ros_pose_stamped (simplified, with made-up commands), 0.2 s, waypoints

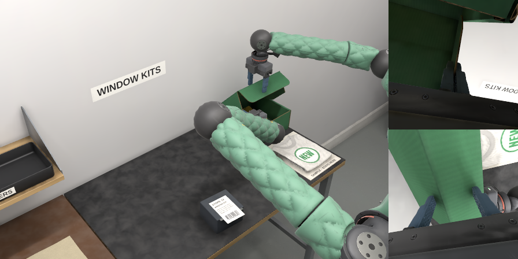R 883 -217 275, 0 0 -100, -100 -2 0, 72. L 892 -116 184, 100 1 0, -1 100 0, 2. Base. Camera -202 983 1223, 63 -50 -59, -63 -78 -2
right_pose: {position: {x: 0.8825, y: -0.2170, z: 0.2753}, orientation: {x: -0.713, y: 0.701, z: 0.000, w: 0.001}}
right_gripper: {position: 0.0715}
left_pose: {position: {x: 0.8917, y: -0.1155, z: 0.1841}, orientation: {x: -0.006, y: 0.707, z: 0.004, w: 0.707}}
left_gripper: {position: 0.0023}
base: {forward: 0.0000, left: 0.0000, turn_left: 0.000}

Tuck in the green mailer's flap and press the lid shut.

right_pose: {position: {x: 0.8917, y: -0.2167, z: 0.2641}, orientation: {x: -0.713, y: 0.701, z: -0.004, w: 0.007}}
right_gripper: {position: 0.0708}
left_pose: {position: {x: 0.8909, y: -0.1158, z: 0.1838}, orientation: {x: -0.007, y: 0.710, z: 0.002, w: 0.704}}
left_gripper: {position: 0.0000}
